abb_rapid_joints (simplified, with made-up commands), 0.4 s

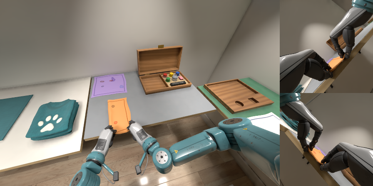R joints 53 36 -101 119 -46 -71 99, 448 -39 13, 63 24 -74, 70 26 67, 1, tips 15 36 126, 22 53 126, 4 53 127. L joints 2 22 -42 119 -44 -32 55, 449 45 13, 63 -25 -74, -69 26 -68, 0, tips 15 -35 126, 22 -51 126, 4 -50 127. Torso joints 244. Base. Head -14 43. Camera 174 -20 523, 70 -18 -69, -25 -97 0
T_ROB_R: MoveAbsJ [53.0,35.9,-101.5,118.8,-46.3,-70.8,99.0], v10, fine, tool0;
T_ROB_R: g_MoveTo 1.1;
T_ROB_R: Set_thumb [15.0,36.5,126.0];
T_ROB_R: Set_index [22.1,52.6,126.4];
T_ROB_R: Set_middle [3.8,52.6,126.8];
T_ROB_L: MoveAbsJ [2.2,21.7,-41.7,119.1,-44.0,-31.5,55.1], v10, fine, tool0;
T_ROB_L: g_MoveTo 0.5;
T_ROB_L: Set_thumb [15.4,-35.3,125.6];
T_ROB_L: Set_index [21.6,-51.2,125.9];
T_ROB_L: Set_middle [3.5,-50.3,126.7];
Set_torso [244.4];
Set_base [0.0,0.0,0.0];
Set_head [-14.3,43.5];

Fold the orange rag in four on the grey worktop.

T_ROB_R: MoveAbsJ [53.7,36.1,-100.9,119.4,-44.1,-70.4,98.1], v10, fine, tool0;
T_ROB_R: g_MoveTo 0.0;
T_ROB_R: Set_thumb [18.5,67.9,111.7];
T_ROB_R: Set_index [19.1,32.7,117.0];
T_ROB_R: Set_middle [4.8,38.5,120.5];
T_ROB_L: MoveAbsJ [3.7,22.5,-42.5,119.5,-41.3,-33.3,54.0], v20, fine, tool0;
T_ROB_L: g_MoveTo 0.0;
T_ROB_L: Set_thumb [18.3,-65.2,112.4];
T_ROB_L: Set_index [19.0,-31.1,117.2];
T_ROB_L: Set_middle [4.8,-38.1,120.3];
Set_base [0.1,-0.1,0.0];
